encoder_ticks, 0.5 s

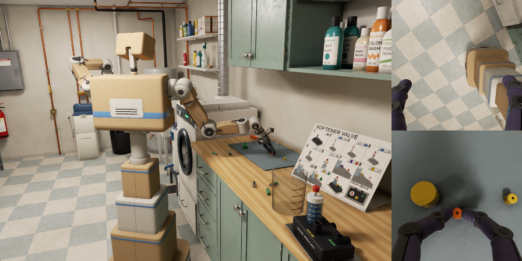R joints 19 20 78 79 3 -72 62, 223 -780 30, 29 -46 -84, -84 -54 0, 11, tips 0 -13 146, 0 14 147. L joints 132 48 -122 106 -84 26 -129, 365 367 276, 0 0 -100, 0 -100 0, 126, tips 0 75 146, 0 -74 147. Torso joints 617. Base. Camera -1549 -713 642, 94 22 -26, 22 -98 -2
2261,2277,2939,2946,2081,1231,2751,11,0,-13,146,0,14,147,3553,2596,662,3255,1091,2343,586,126,0,75,146,0,-74,147,617,0,0,2048

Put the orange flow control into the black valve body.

2284,2268,2980,3075,2051,1128,2710,0,0,-4,142,0,2,142,3553,2596,662,3255,1091,2343,586,126,0,75,146,0,-74,147,617,0,0,2048
